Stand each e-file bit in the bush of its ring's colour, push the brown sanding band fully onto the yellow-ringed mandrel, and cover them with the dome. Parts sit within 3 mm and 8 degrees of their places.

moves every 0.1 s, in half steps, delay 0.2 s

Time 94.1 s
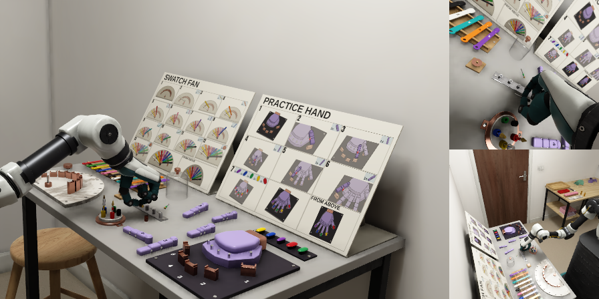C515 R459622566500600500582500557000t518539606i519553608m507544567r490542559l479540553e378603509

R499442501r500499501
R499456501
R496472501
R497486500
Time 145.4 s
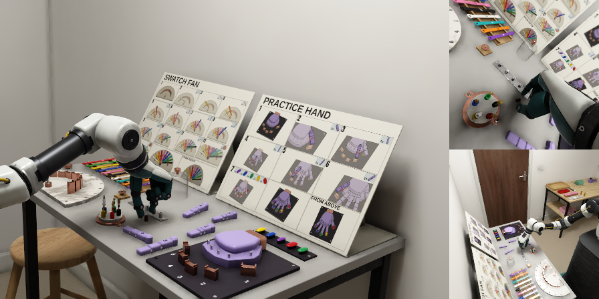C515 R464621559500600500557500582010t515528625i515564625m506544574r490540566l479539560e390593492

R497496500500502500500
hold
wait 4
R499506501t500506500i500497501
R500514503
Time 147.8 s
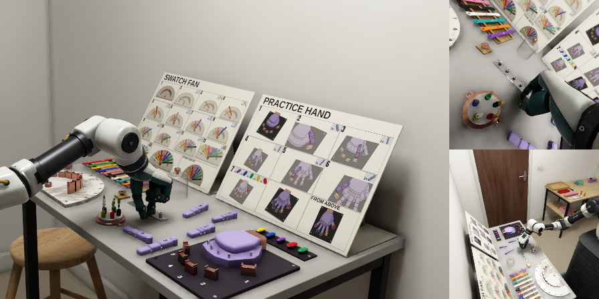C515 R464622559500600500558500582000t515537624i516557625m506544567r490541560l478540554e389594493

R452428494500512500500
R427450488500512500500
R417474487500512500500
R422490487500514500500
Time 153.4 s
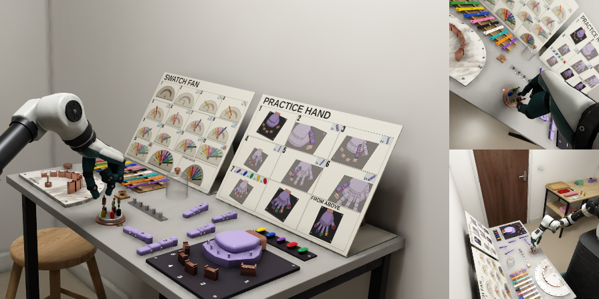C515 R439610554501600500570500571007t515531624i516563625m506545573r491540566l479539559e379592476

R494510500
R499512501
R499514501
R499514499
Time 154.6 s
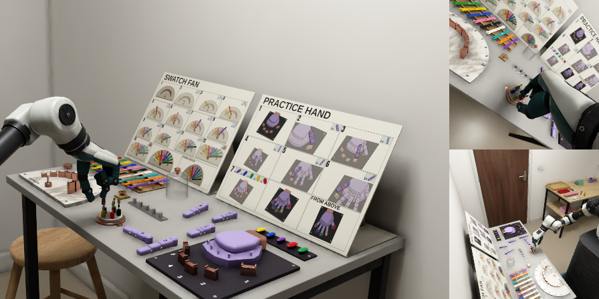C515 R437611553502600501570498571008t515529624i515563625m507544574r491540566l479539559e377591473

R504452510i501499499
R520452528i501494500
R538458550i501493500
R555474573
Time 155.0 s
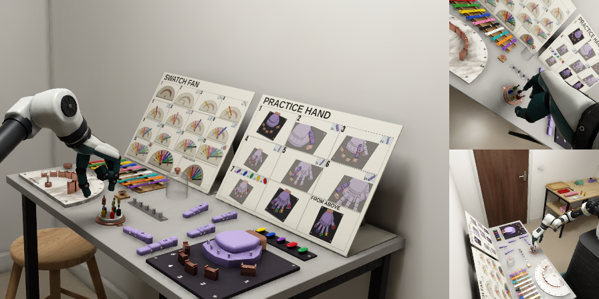C515 R438606552501600500570499571027t515520624i514581625m506544574r491540566l479539559e382587471

R564488585i500498500
R568498593
R570498591
R569498587
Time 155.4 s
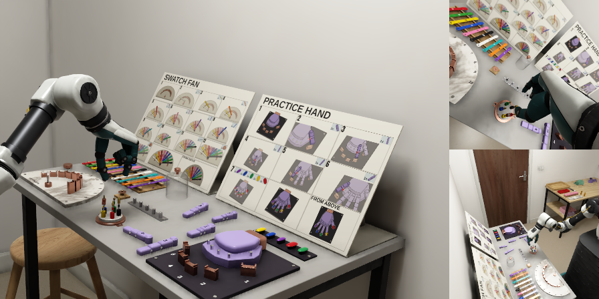C515 R448601564500600500570500571024t515520624i515574625m506544574r491540566l479539559e385598500

R567496585
R566496584
R566496581
R562498574
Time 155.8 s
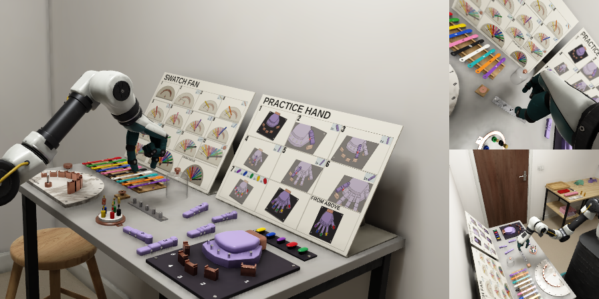C515 R462601582499600500570500571023t515520624i515574625m506544574r491540566l479539559e390596528

R553500566
R543504553
R534508540
R521516521501502499500
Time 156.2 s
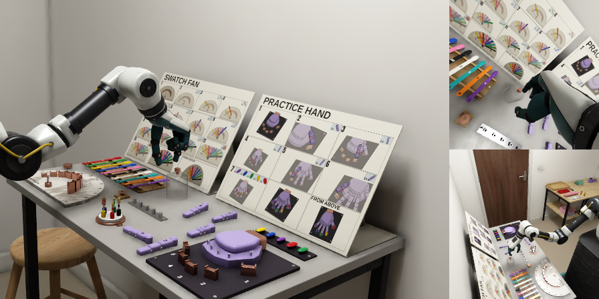C515 R474601597499600500570501572023t515520624i515574625m506544574r490540566l479539559e395586544

R508518509
R500514500
hold
hold
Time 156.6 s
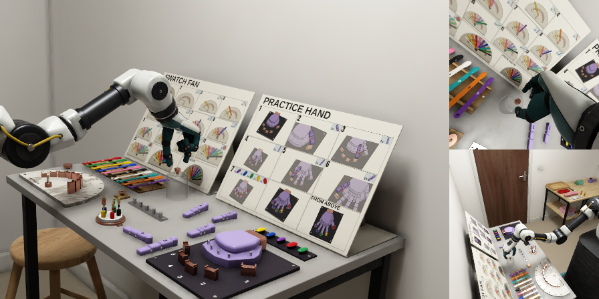C515 R479604603500600500570500571023t515520624i515574625m506544574r491540566l479539559e397582548

hold
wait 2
R497494497
hold
hold
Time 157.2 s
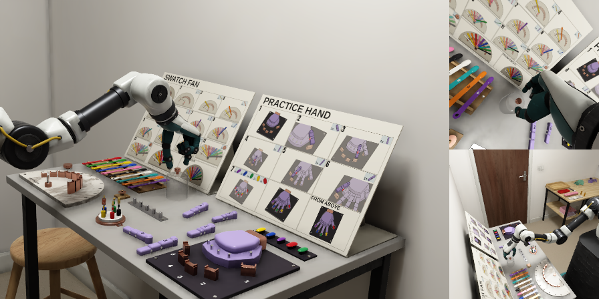C515 R479605603500600500570500571023t515520624i515574625m506544574r491540566l479539559e397583548

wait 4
R497506500t500511500i500488500
R497516500
R497520500t500511500i501487500
R497512500t500508500
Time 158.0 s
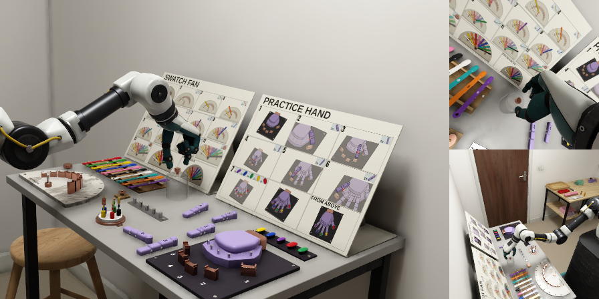C515 R479605602500600500571500571020t515522624i515572626m506544574r491540566l479539559e397583548

R497506500t500502500
Rt500499500i500497499
Rt501503499i501493498m500500499r500500499l500500499
Rt501508497i501489496m500500497r500500497l500500497
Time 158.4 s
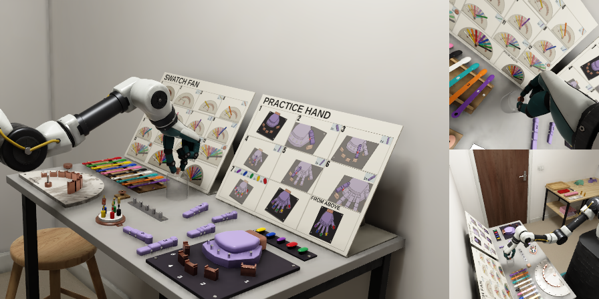C515 R479608602500600500571500571005t515532624i516560626m507544574r491540566l479539559e396584547

Rt501509497i501491497l501500497
Rt501510497i501491497m500500497r500500497
Rm500500497r500500497l501501498
Rm500500497l500500498
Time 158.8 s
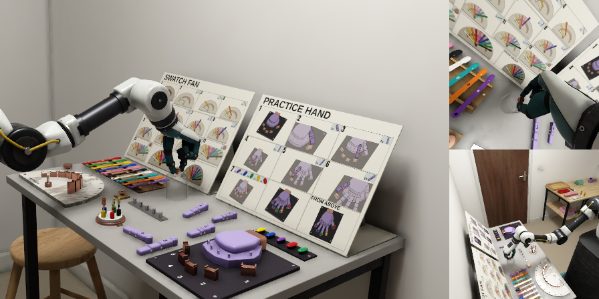C515 R479609602500600500570500571004t515531624i516558625m507544572r491540564l479539557e396584547

Rm500500497r500500497l500500498
R497486500m500500497r499500497l500500498
R497470500
R496444499m500500497r500501498l500501498
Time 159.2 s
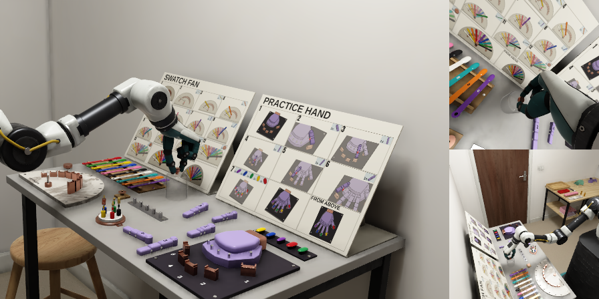C515 R479609602500600500570500571004t515532624i516558625m507544568r491540561l479539554e396584547

R494422497
R483416483m500500497r500501498l500501499
R465430459
R450456437
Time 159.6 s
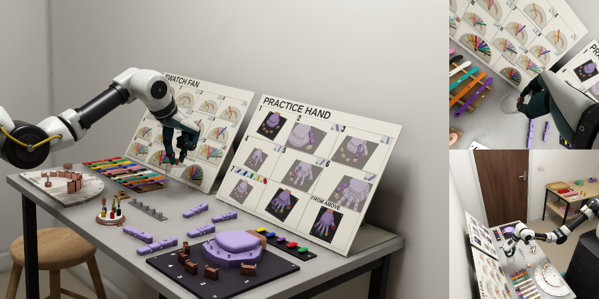C515 R478600602500600500571500571004t515532624i516558625m507544565r490541558l479540552e398582548

R440478425499500501500m500501499r500501499l500501499
R434492419
R433496417
R434498419r499502499
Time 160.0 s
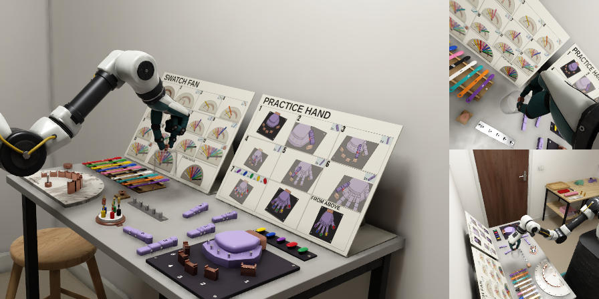C515 R470591592501600500571499571004t515532624i516558625m507544563r490541557l478541551e397586541

R433498417
R436498420
R438498423
R445498433
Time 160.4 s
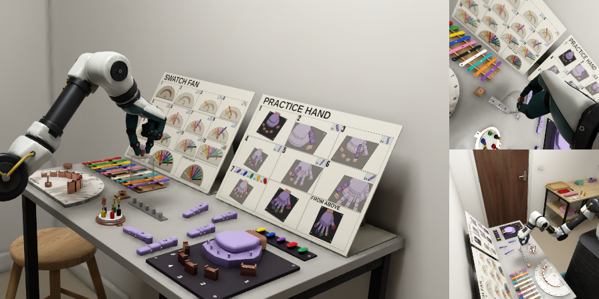C515 R458591576501600500571500571004t515532624i516558625m507545563r490543556l478542551e393594523

R451500442
R462502459
R472506474
R483506489
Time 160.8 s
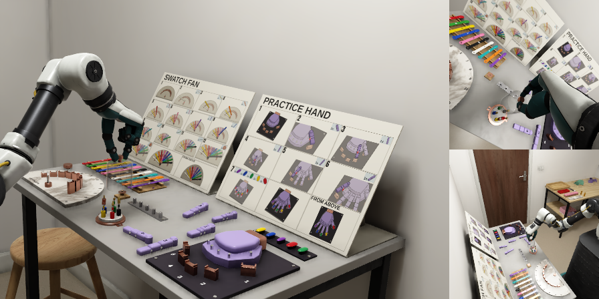C515 R448591562500600500571500571004t515532624i516558625m507545563r490543556l478542551e392593497

hold
hold
R499496501
hold
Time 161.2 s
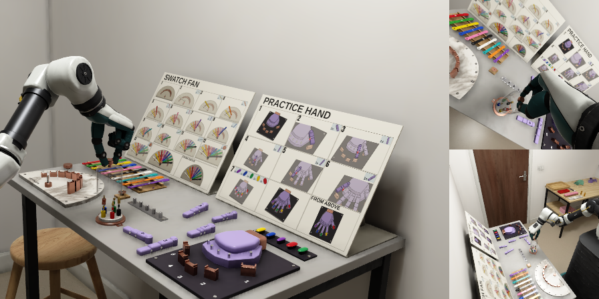C515 R444592558500600500571500571004t515532624i516558625m507545563r490543556l478542551e391590486

hold
hold
hold
R499498504
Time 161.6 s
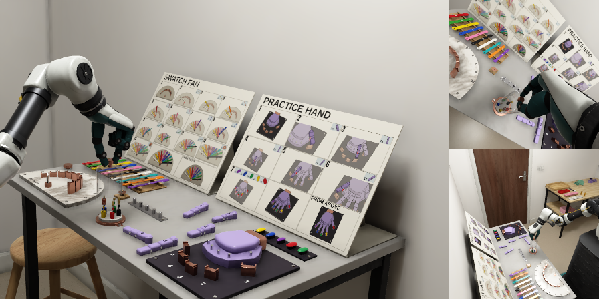C515 R444592558500600500571500571004t515532624i516558625m507545563r490543556l478542551e392589485

hold
hold
hold
hold
hold
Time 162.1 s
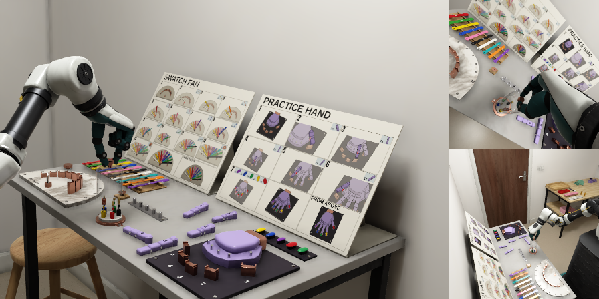C515 R444592558500600500571500571004t515532624i516558625m507545563r490543556l478542551e392590486

hold
R499502504
R500506506
R500512506
R499518504
R499526501
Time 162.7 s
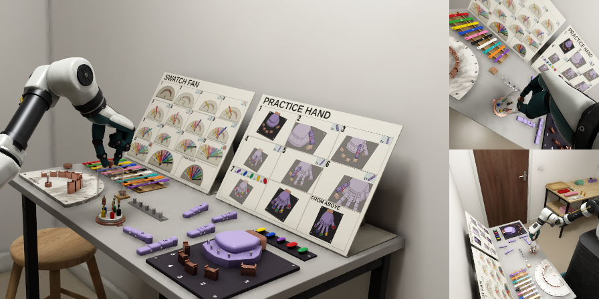C515 R444593558500600500571500571004t515532624i516558625m507545563r490543556l478542551e391591487

R499534501
R499536501
R499536501
R497532503
